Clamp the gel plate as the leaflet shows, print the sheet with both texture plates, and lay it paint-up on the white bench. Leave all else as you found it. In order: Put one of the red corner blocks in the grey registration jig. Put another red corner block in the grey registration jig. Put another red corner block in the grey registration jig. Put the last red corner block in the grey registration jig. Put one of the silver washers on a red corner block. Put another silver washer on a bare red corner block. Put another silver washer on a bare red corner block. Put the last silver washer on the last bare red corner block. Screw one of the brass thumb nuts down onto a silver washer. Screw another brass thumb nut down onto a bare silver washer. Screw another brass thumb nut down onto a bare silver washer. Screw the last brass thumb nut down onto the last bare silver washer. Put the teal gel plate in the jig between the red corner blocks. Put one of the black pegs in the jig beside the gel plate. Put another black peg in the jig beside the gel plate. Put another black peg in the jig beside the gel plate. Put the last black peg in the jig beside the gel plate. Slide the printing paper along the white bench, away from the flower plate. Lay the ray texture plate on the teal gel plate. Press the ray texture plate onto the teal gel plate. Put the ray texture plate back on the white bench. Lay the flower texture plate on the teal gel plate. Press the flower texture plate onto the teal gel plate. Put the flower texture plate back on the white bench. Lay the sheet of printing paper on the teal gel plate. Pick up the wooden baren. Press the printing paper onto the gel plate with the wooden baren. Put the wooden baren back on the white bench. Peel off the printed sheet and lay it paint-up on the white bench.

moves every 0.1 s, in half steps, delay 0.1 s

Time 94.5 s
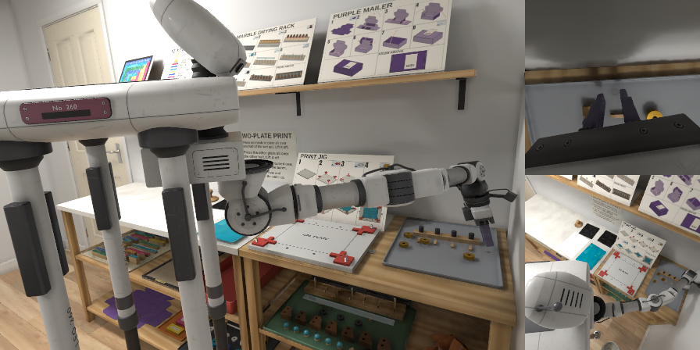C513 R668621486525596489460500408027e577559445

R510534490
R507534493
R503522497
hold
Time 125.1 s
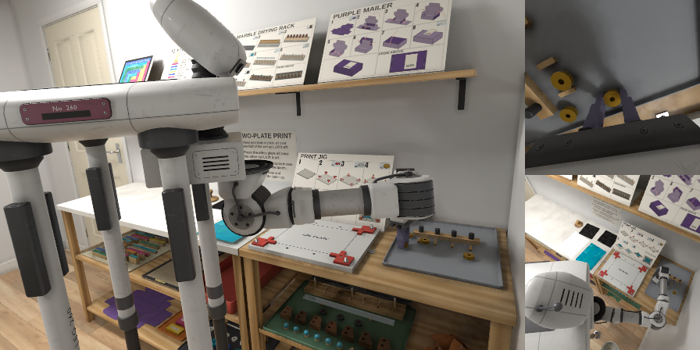C513 R609628503500600500431500428027e576557420

R481420518500494500500
R457426539500472500500
R436460558500448500500
R425484569500438500500
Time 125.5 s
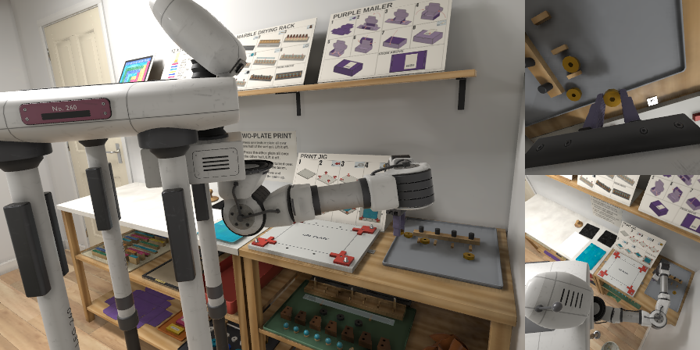C513 R600615510500600500446500416027e576551424

R422494572500440500500
R419500572500444500500
R421500573501444501500
R422500572501444501500
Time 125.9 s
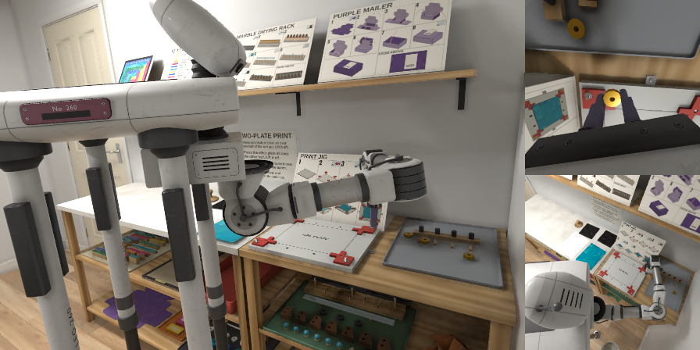C513 R583615526500600500487500401027e576551436

R421500570500444500500
R419500572500442500500
R421500573500442500500
R422500572500444500500
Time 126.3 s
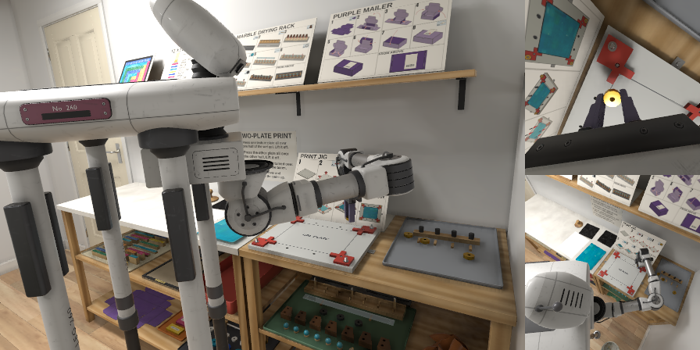C513 R568615539500600500524500403027e575552451

R421500570500444500500
R421500570501444501500
R421500573501444501500
R422500572500444500500
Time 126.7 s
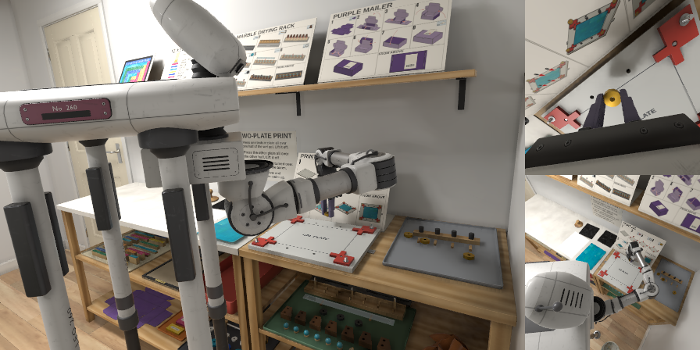C513 R549615557500600500566500425027e570553468

R422500572500444500500
R422500572500442500500
R422500569500444500500
R429508562501450499500
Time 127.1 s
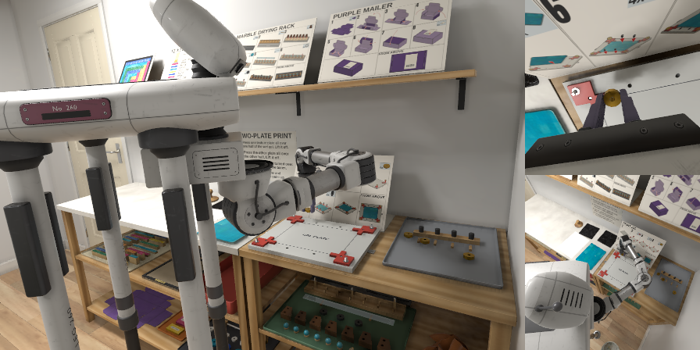C513 R534615570500600499589500454027e561554486

R442516552503460500500
R465514530501476501500
hold
hold
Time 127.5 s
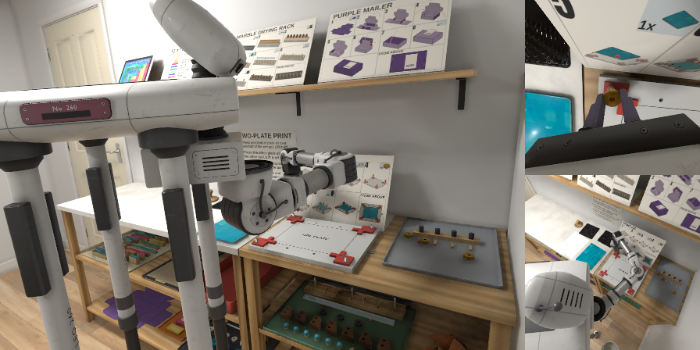C513 R524617579500600500597500477027e555556494

hold
hold
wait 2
R500506500
R499514501500502500500
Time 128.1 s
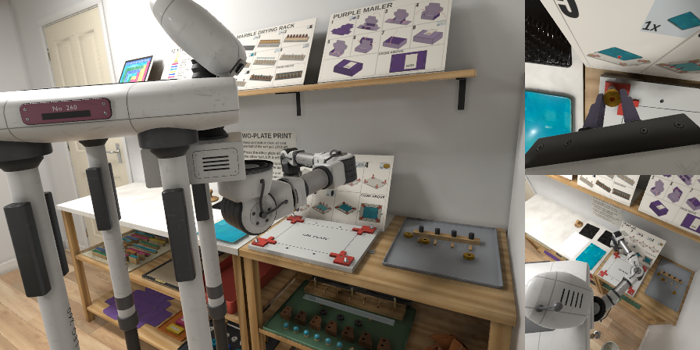C513 R524617579500600500597500477027e555556494

R499520501
R500522500
hold
R500506500
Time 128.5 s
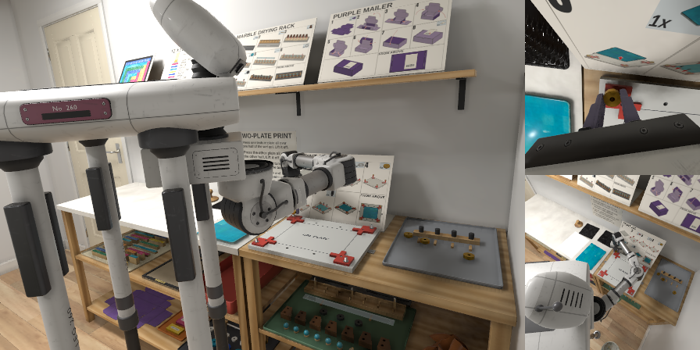C513 R524621579500600500597500476027e555558494

hold
hold
R500500500500546500500
R500500500500590500500
R500500500500608500500
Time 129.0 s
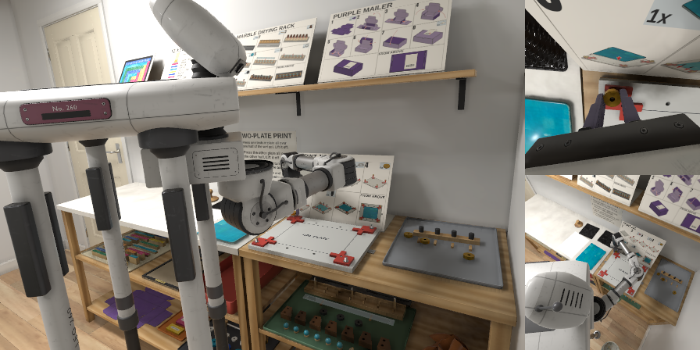C513 R524621579500600500585500447027e555558494

R501500499500610500500e501502499
R501500499499612499500
R501500499499612499500
R501500499500612500500
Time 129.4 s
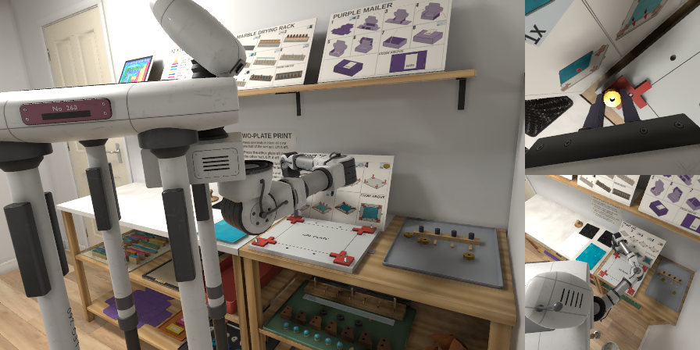C513 R524621579500600500519500402027e555557494

R501500499500610500500
R501500499499610499500
R500500497499612499500
R500500497499612499500
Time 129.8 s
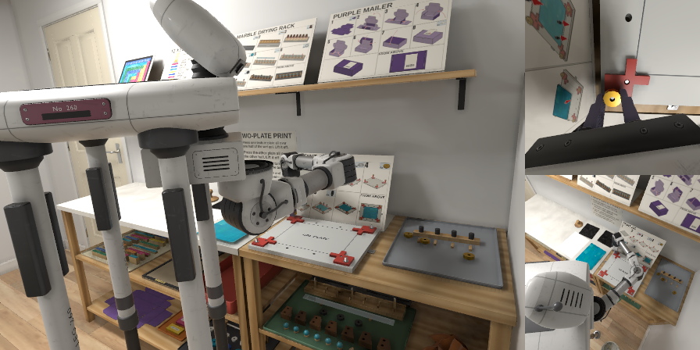C513 R524621579500600500450500413027e555556494

R502500496499612499500
R502500496500610500500
R502500496499610499500
R499502496499612499500
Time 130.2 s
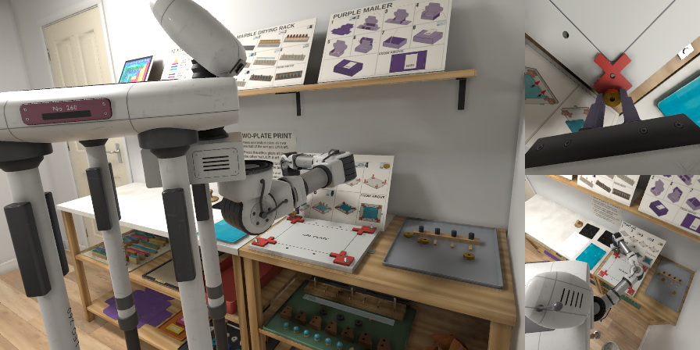C513 R524622579500600501401500488027e555555494

R499502496497612500500
R499502496497610500500
R499502496499610499500
R499502496500612500500
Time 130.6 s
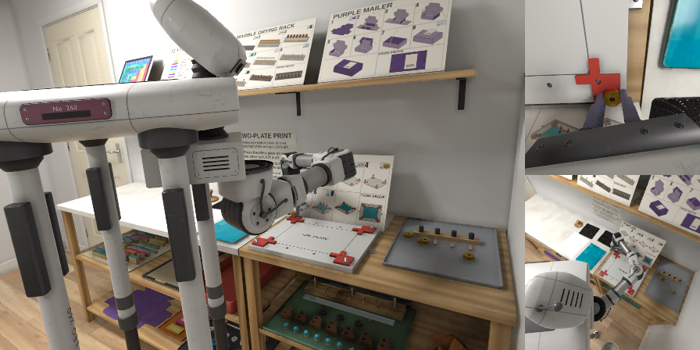C513 R524622579500600501417500556027e555553494

R499502496499612501500
R499502496499610501500
R497502497499610501500
R497502497497610500500
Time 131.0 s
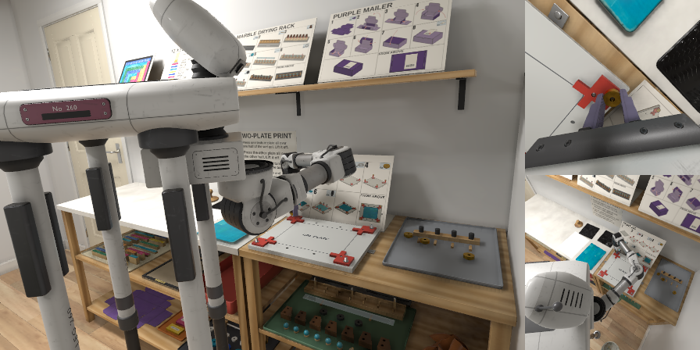C513 R524622579500600501485499599027e554551494

R497502497499610499500
R497502497500612500500
R497502497499604501511
R499502499499566501500
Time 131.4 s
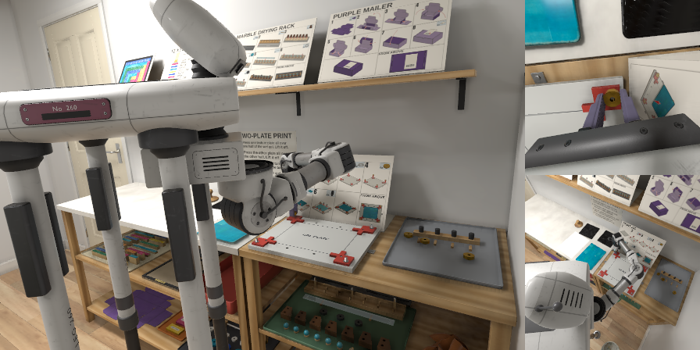C513 R524622579500600501562499579027e553548494

hold
hold
R499500499500500500500
hold
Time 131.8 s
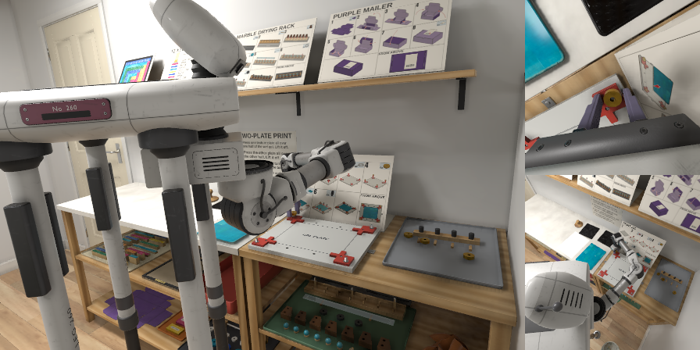C513 R524622579500600500576500565038e553548494

hold
hold
R499500501500456500500
R499500501500412500500
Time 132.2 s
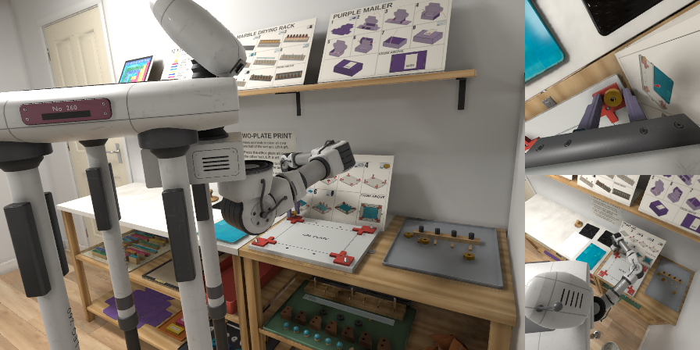C513 R524622579500600500568500574038e553548494

R500500500500394500500
R501500499500394500500
R500500500500394500500
R500500500500394500500
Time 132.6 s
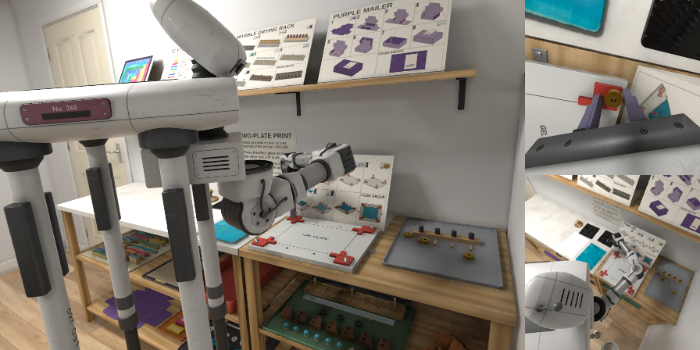C513 R524622579500600500496500600038e554550494

R500502500500394500500
R500500500500394500500
R500500500500394500500
R500500500500394500500
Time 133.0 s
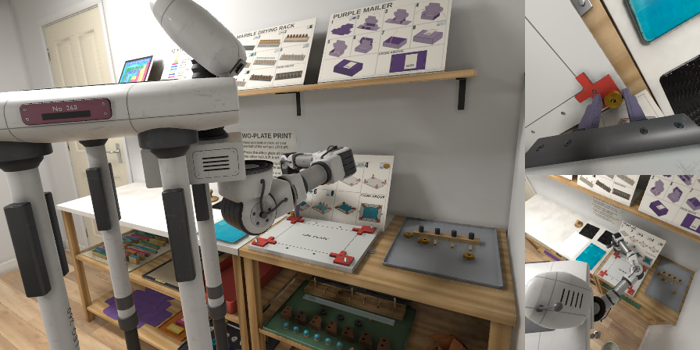C513 R524622579500600500420500560038e555552494

R500500500500394500500
R500500500500394500500
R500500500500394500500
R500500500499394501500
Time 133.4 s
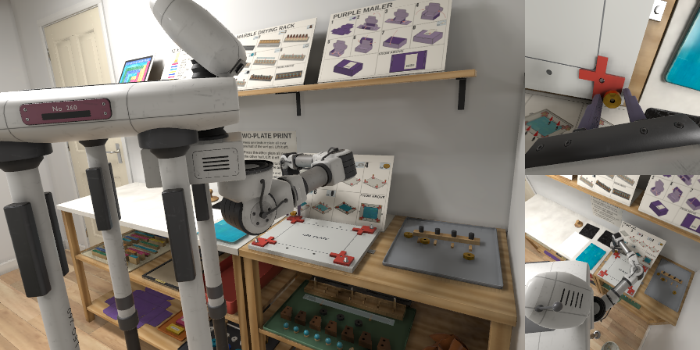C513 R524622579500600500400500496038e555554494

R501500501499394501500
R500500500500394500500
R500500500500394500500
R500500500500394500500
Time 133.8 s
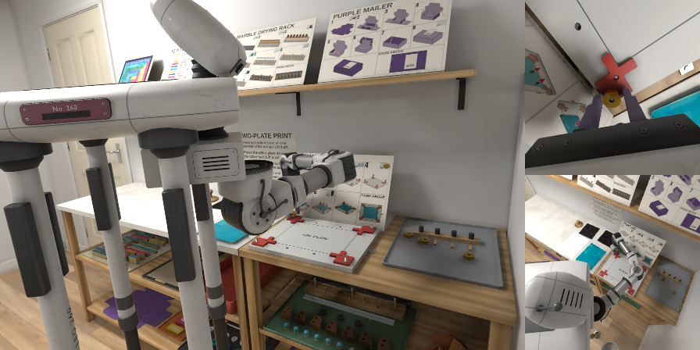C513 R524622579500600500432500427038e555555494

R500500500500394500500
R500500500500394500500
R500500500499394501500
R500500500499394501500
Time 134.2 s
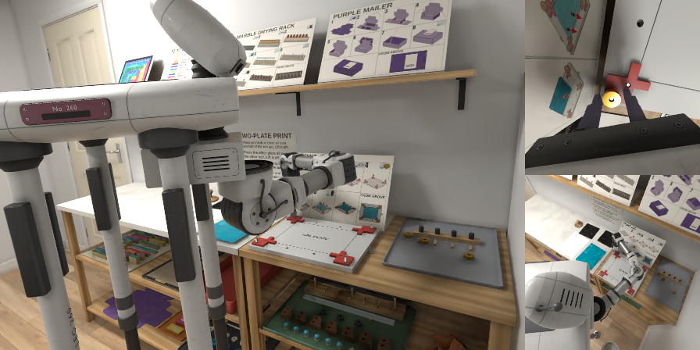C513 R524622579500600500514500401038e555557494

R500500500501394501500
R500500500501394501500
R500500500500394500500
R500500500500394500500
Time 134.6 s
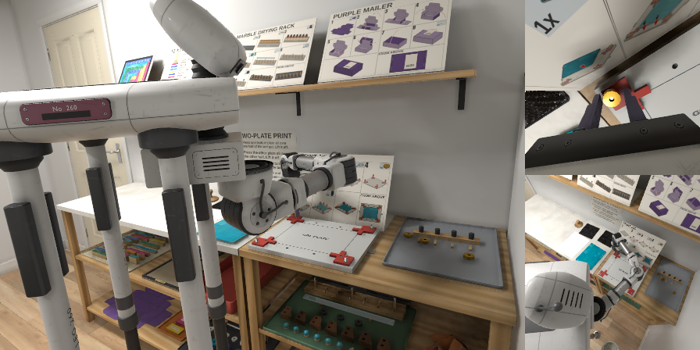C513 R524622579500600500580500440038e555558494

R500500500500394500500
R500500500500400500480
R500500500500436500500
hold
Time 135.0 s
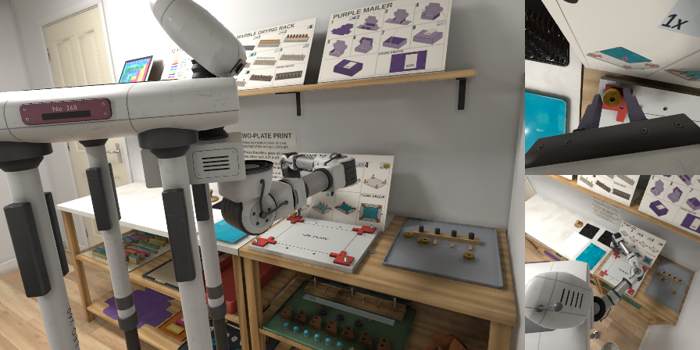C513 R524622579500600500600500492038e556558494

hold
hold
hold
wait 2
R500500500499544499500e499506501
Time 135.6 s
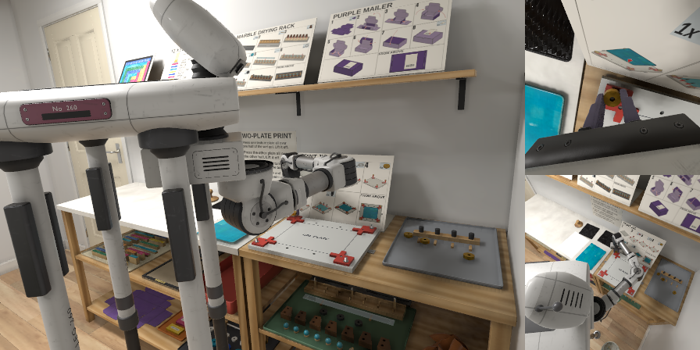C513 R524622579500600500599500489027e556558494

R500502500499588499500
R500502500500604500500
R500502500500604500500
R501502499500606500500
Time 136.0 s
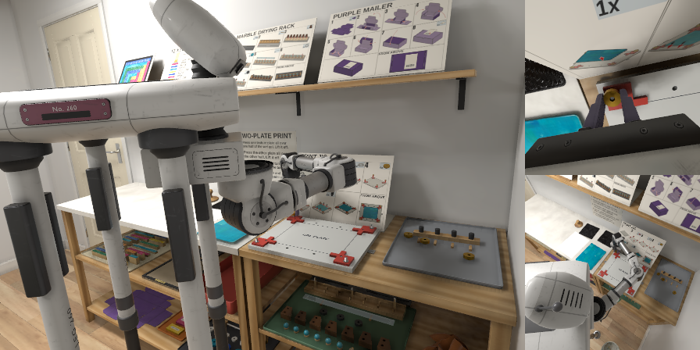C513 R524622579500600500572500430027e555559494

R501502499500608500500
R501502499499606499500
R501502499499606499500
R501502499500606500500
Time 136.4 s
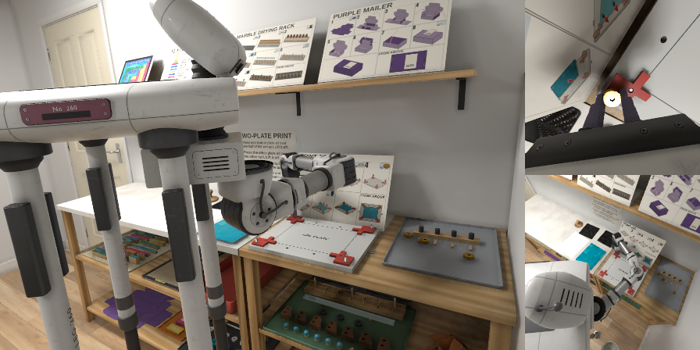C513 R524622579500600500501500400027e555558494

R501502499500606500500
R503502497499606499500
R502502496499608499500
R502502496499608499500
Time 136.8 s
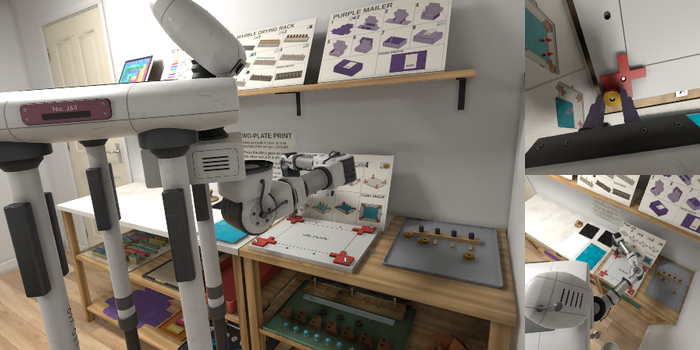C513 R524622579500600500423500436027e555557494

R502502496499606499500
R502502496499606499500
R500502494499606499500
R500502494499606499500
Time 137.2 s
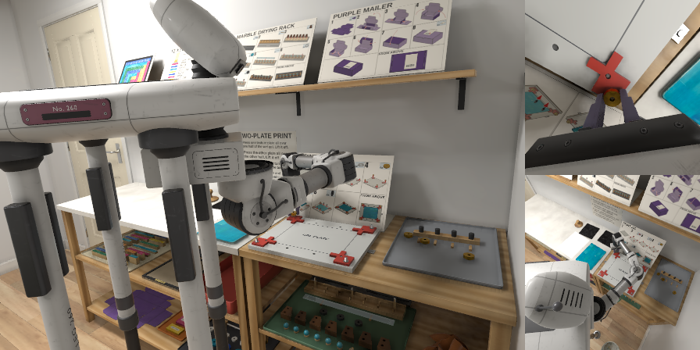C513 R524622580500600501400500499027e555555494

R500502494499606499500
R499502496499606501500
R499502496499606501500
R499502496497606500500
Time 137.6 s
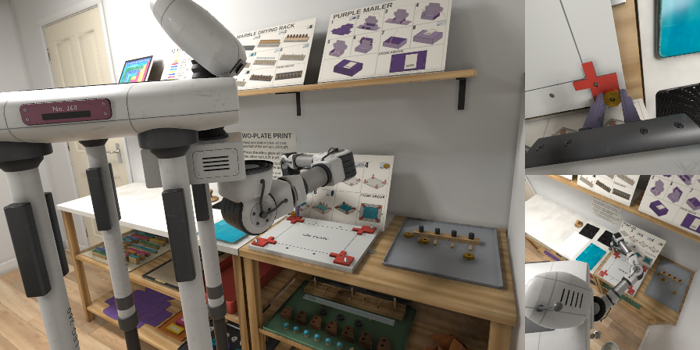C513 R524622579500600501436500577027e555553494

R499502496497606500500
R499502496500606500500
R497502497500606500500
R497502497499606501500
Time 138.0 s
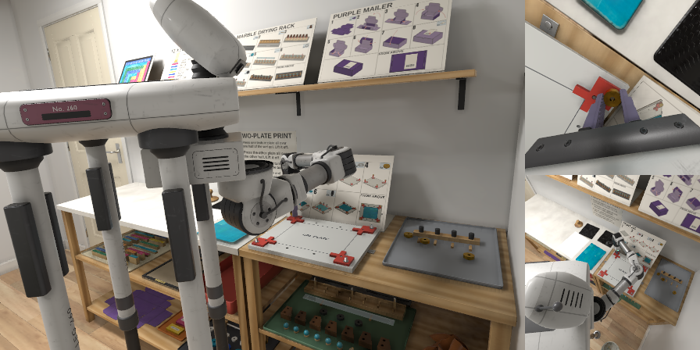C513 R524622579500600501499499600027e554551494

R497502497499606501500
R497502497499606501500
R497502497500600500511
R497502497500562500500
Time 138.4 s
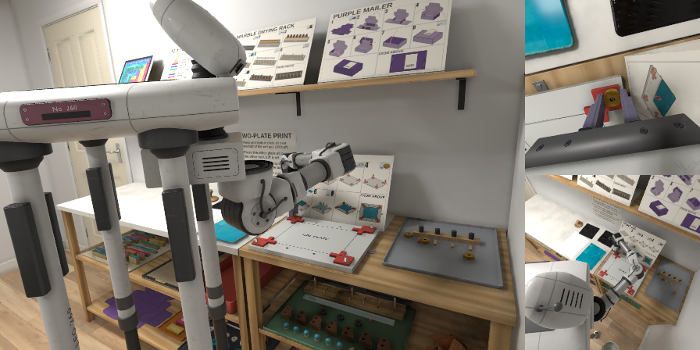C513 R524622579500600501569499573027e554549494

R499502499499522501500
R499502499499504501500
hold
hold
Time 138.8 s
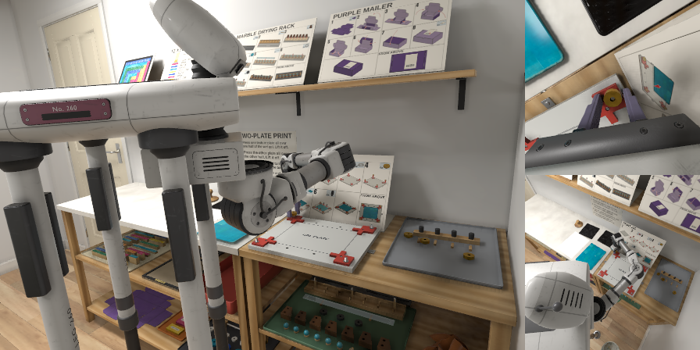C513 R524622579500600500576500565038e554548494

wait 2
R499500501500456500500
R499500501500412500500
R500500500500394500500
R500500500500394500500
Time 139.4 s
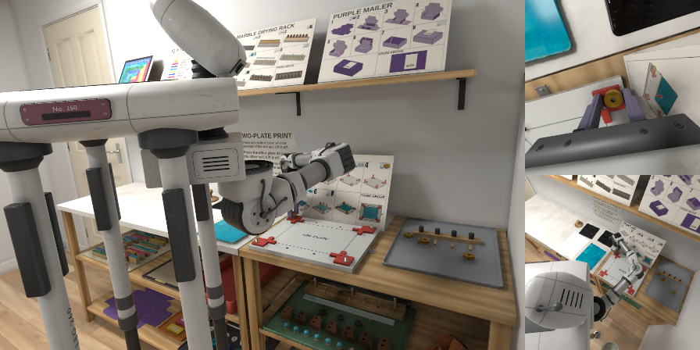C513 R524622579500600500543500590038e554550494

R500500500500394500500
R500500500500394500500
R501500499500394500500
R500500500500394500500
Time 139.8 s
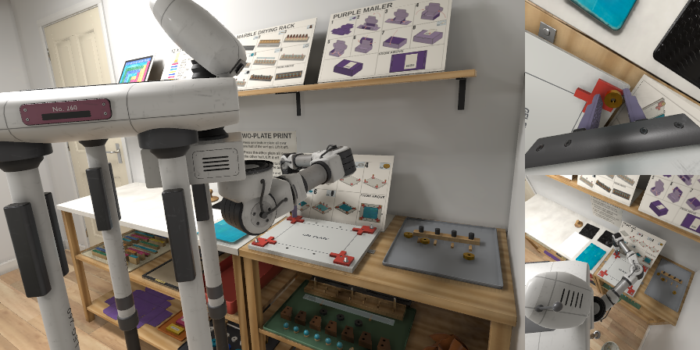C513 R524622579500600500467500594038e554552494

R500500500500394500500
R500500500500394500500
R500500500500394500500
R500500500499394501500
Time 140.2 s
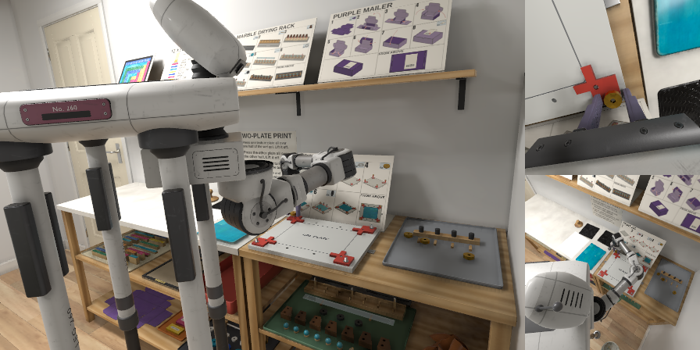C513 R524622579500600500406500534038e555554494

R500500500499394501500
R500500500501394501500
R500500500501394501500
R500500500500394500500
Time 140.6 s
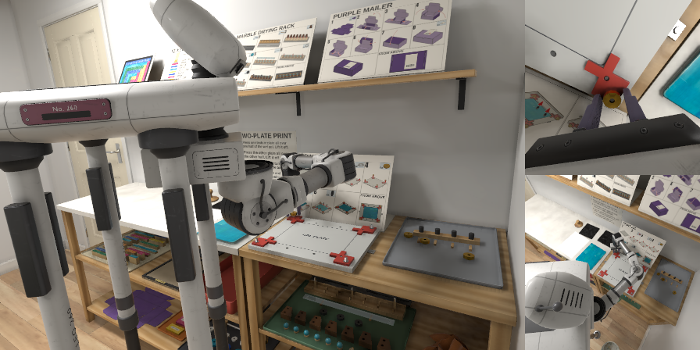C513 R524622579500600500409500458038e555555494

R500500500500394500500
R500500500500394500500
R501500501500394500500
R500500500500394500500
